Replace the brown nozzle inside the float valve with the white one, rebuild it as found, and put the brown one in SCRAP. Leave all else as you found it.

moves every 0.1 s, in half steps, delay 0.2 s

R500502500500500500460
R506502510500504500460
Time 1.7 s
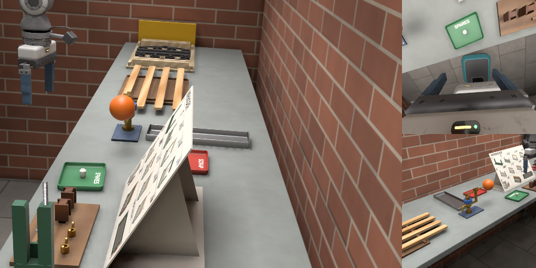C519 R408605606499600500480500402110e322512599

R515500524500512500460
R527500545500522500500
R538498562500532500460
R543498573500536500460
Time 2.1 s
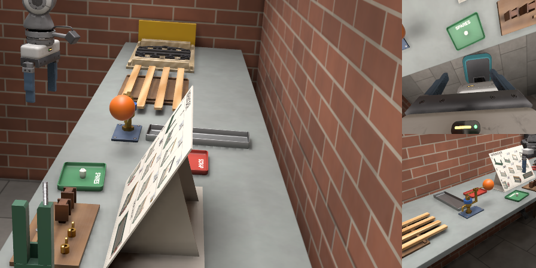C519 R410604609499600500474500403096e324512599

R547496576502538500460
R547496576502540498465
R547498576500540498500
R546498578500540498500
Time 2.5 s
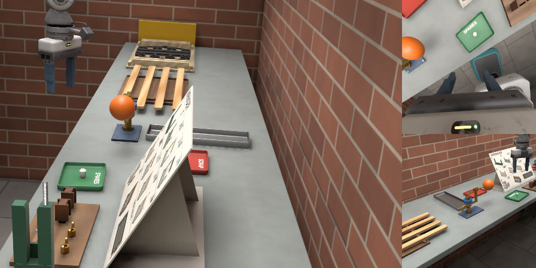C519 R419603624499600500450500413060e334513602

R548498578502540500500
R549496576502538500500
R549496576500538498500
R546496578500540498500
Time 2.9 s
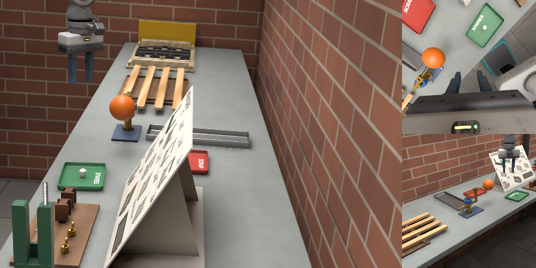C519 R429602640499600500427499431038e345515607

R546498578502540498500
R550498581502538500500
R553498585500536500500
R553502585500536500500
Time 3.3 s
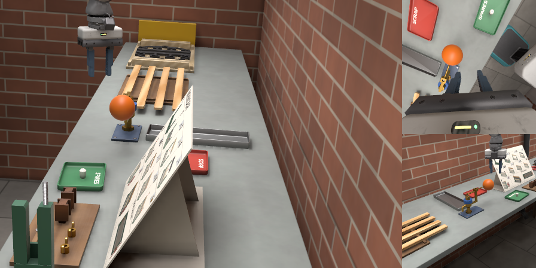C519 R439601656500600500411500454038e357519615

R550506581502538498500
R541510566502538498500
R528516549500536498500
R516518528500528498500
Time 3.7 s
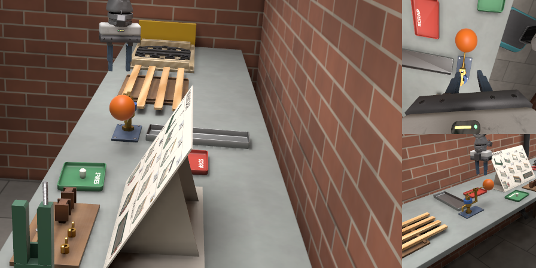C519 R449602673500600500402500480038e369527625

R508514512500520500500
R503510503502512500500
R502506502500506500500
R500504500
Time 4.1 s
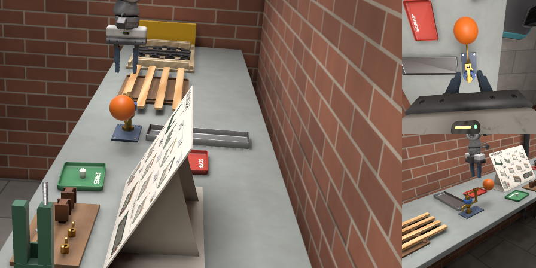C519 R452604679500600500400500498038e374531630

R498502500500502500500
hold
hold
hold
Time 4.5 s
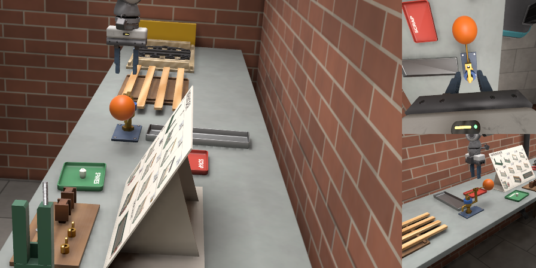C519 R453605679499600500400499501038e375531630

hold
R500502500
hold
R500504500
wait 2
R500504500
R501516504
R502532509500498500500
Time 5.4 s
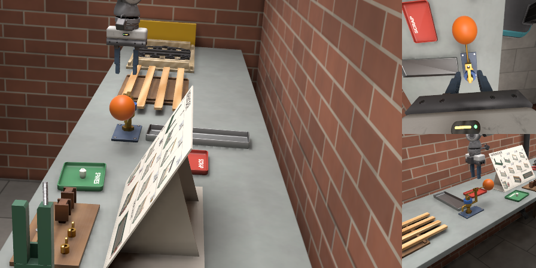C519 R453605679500600500400500501038e375531630

R502552509
R501564504
R500568500
R498564500
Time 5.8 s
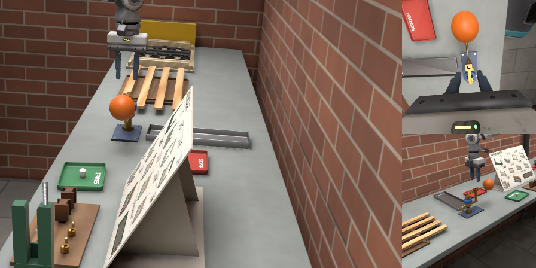C519 R453611680500600500400500500038e376533631

R498552500
R500538500
R500518500
hold
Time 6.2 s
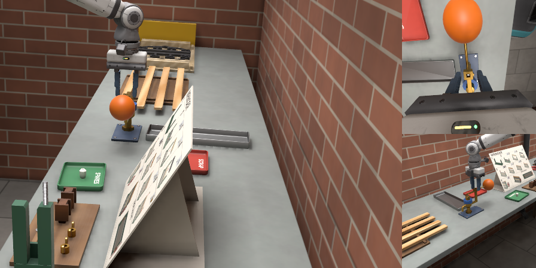C519 R453624680499600500400499500038e379535633

hold
R500502500500500498462
hold
hold
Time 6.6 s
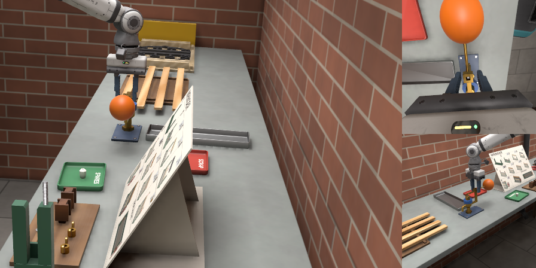C519 R453626680500600500400500500038e379535633

hold
hold
hold
hold
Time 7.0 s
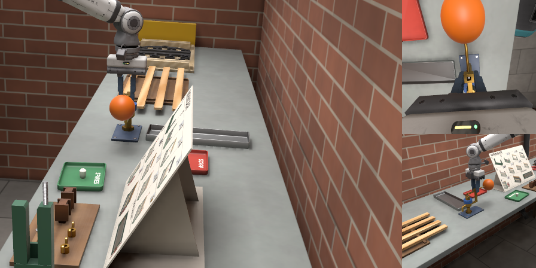C519 R453626680500600500400500500021e379535633

hold
R498488500
R498476500
R498462500
R496450499500500500500
R491470494498500502500
R485490486496500501500
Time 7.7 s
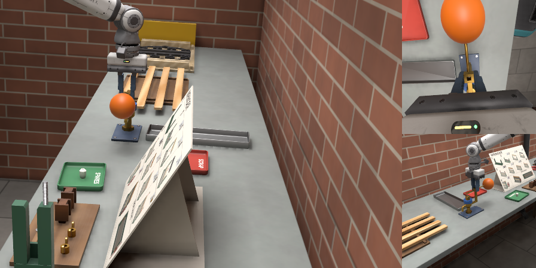C519 R453622680500600500400500500021e378534633

R462504469494500501500
R442520455492500500500
R432542444490500500500
R432558444490500500500
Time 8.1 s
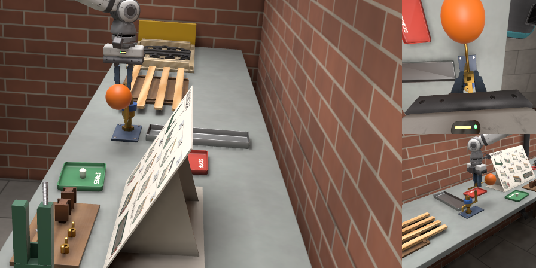C519 R449618677500600498400500500021e374531630

R441576452489500502500
R455592463489500502500
R473602476489500502500
R483598484492500500500
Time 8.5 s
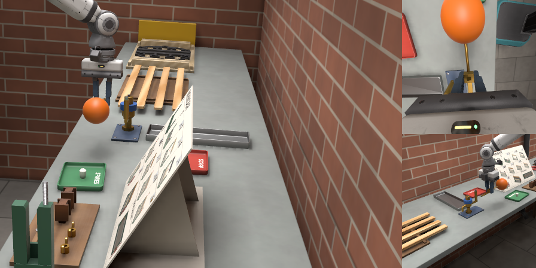C519 R436629666500600492400500500021e368526627

R492578492494500499500
R497556497496500499500
R498536498
R498526498
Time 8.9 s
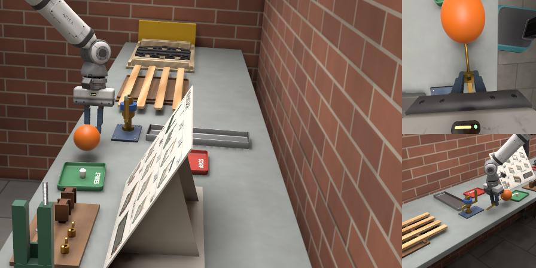C519 R432648662500599485400500500021e373530631

R498514498
hold
R500504500
hold
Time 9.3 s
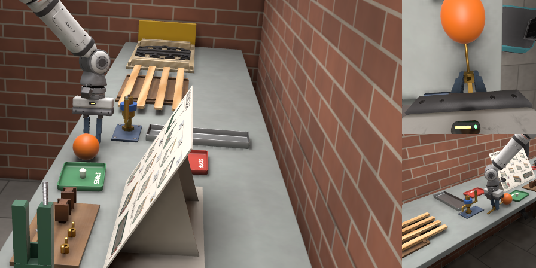C519 R431654662500599485400500500021e375533633

R500504500500500500514
hold
hold
hold
R500502500
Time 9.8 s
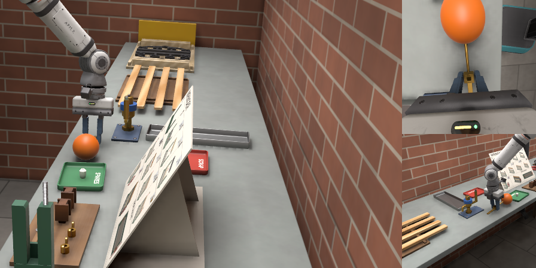C519 R431654662500599485400500500031e375533633

hold
hold
R502484502500500500527
R501464504
R501450506502502500500
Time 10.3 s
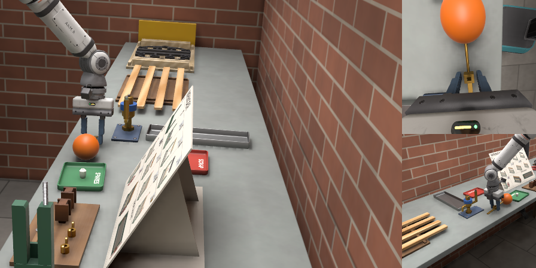C519 R431654662500599485400500500035e375533633

R501444504
R505426507504506499500
R507408514504510499500
R515400526506512499500
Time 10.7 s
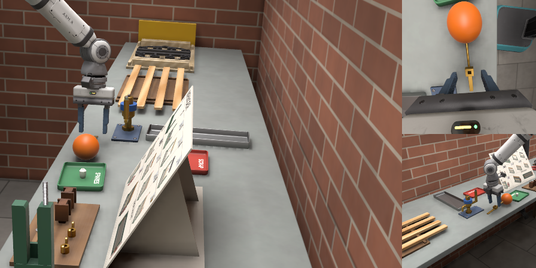C519 R432645663500599485400500501061e371529630

R526406541506512499500
R540422560508514500500
R549444574508514500500
R557470586508514500500
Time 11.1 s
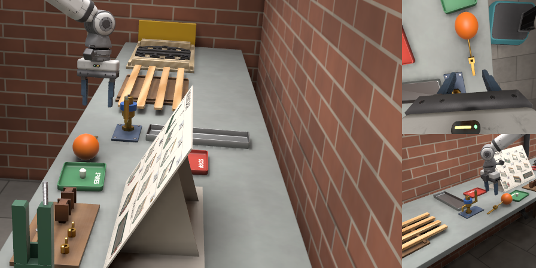C519 R435625668500599490400501509062e366525627

R560490591506512499500
R557516586507512497500
R549536574507512497500
R530554548507510497500
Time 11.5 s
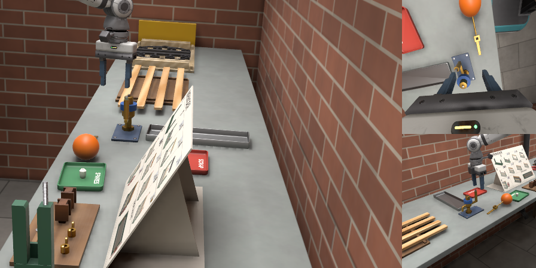C519 R446616685499600495402500518062e374533635

R515564524506508499500
R505566507
R502562502
R498552500
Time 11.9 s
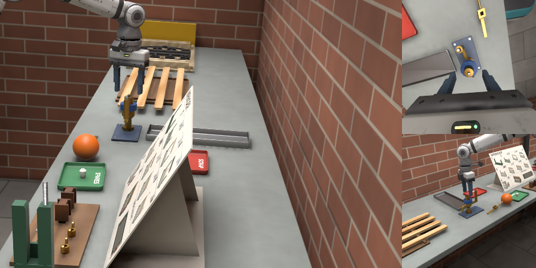C519 R453626696500600499403500526062e382542642

R498536500
R500518498
R500508500
hold
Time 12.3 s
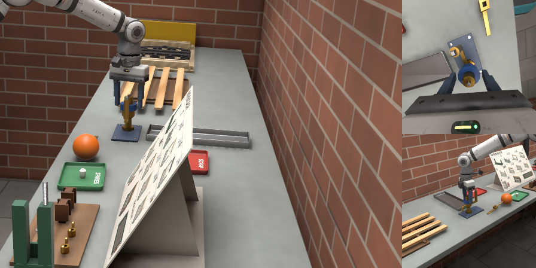C519 R453636696500600500403500526062e384545644

R498502500500500500460
R500502500500500500460
R500502500500500500460
R500500500500500500460
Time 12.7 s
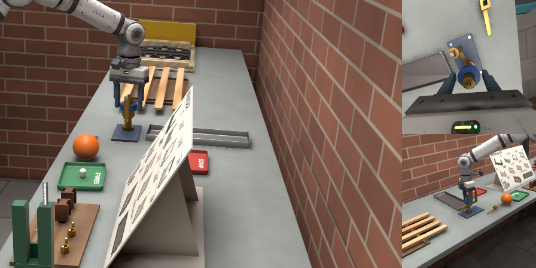C519 R453637696500600500403500526062e384545644

R500500500500500500460
R500500500500500500490
R500500500500500500490
R500500500500500500490
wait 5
R500500500500454498500
R500500500500408500500
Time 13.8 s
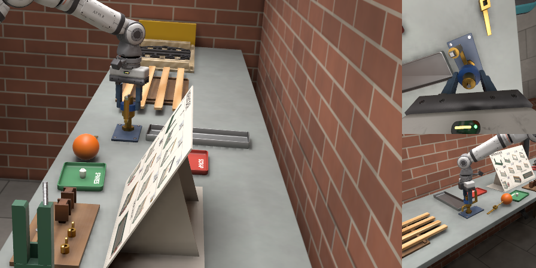C519 R453637696500600500404500526049e384545644

R500500500500386500500
R500500500500384500500
R500500500500384500500
R500500500500384500500
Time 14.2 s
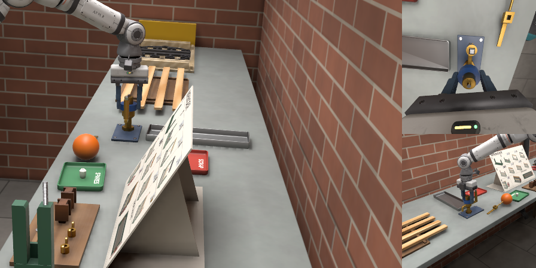C519 R453637696500600500403500475049e384545644

R500500500498384500500
R498498500498384498500
R498498500498386498500
R498498500498386498500
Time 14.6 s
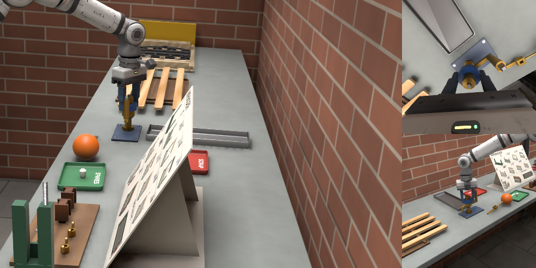C519 R453637696499600500453500412049e384545644

R498498500498384498500
R498498500498384498500
R498498500498384498500
R498498500498384498500
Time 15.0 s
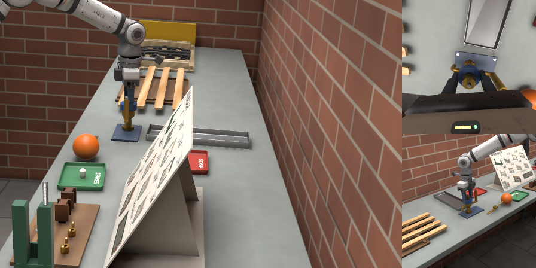C519 R453637696499600500533501406049e384545644

R498498500498384498500
R498498500498384498500
R498498498498384498500
R500496498500384498500
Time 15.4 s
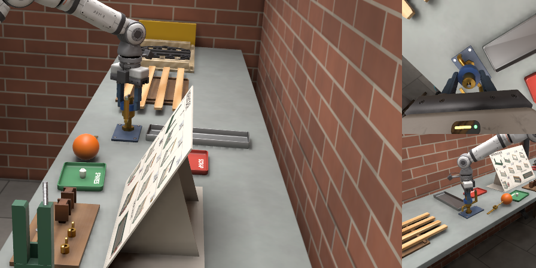C519 R453637696499600500592501460049e384545644

R500496498500384498500
R500496498500384498500
R500496500500384498500
R500496500500384498500
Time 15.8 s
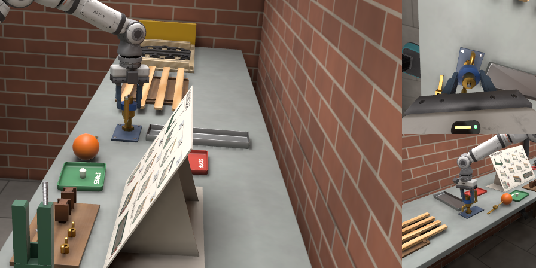C519 R453637696499600500591501541049e384545644

R500496500500384498500
R500496500500384498500
R500496500500386498500
R500496500500392498500
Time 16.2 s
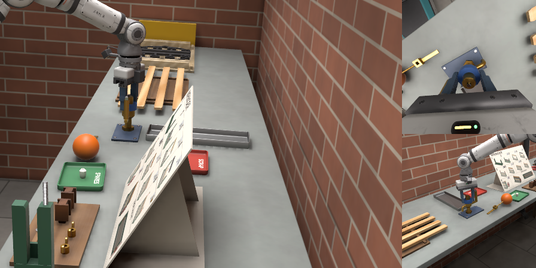C519 R453636696499600500531501595049e384545644

R500496500500430498500
R500496500500472498500
hold
hold
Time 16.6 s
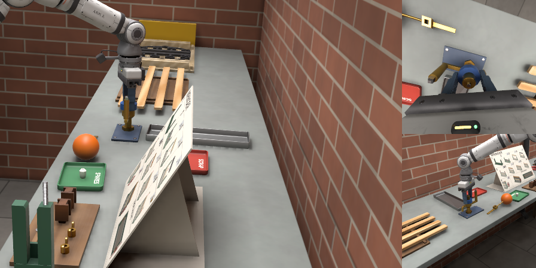C519 R453636696499600499463500593049e384545644

R500496500500500498510
hold
hold
hold
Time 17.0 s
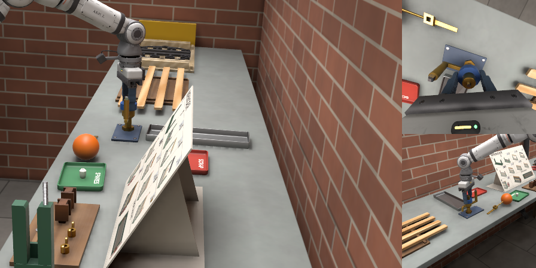C519 R453636696499600499461500592049e384545644

R500504500500508500500
R498502500502546500500
R498502500502588500500
R500504498500610500500
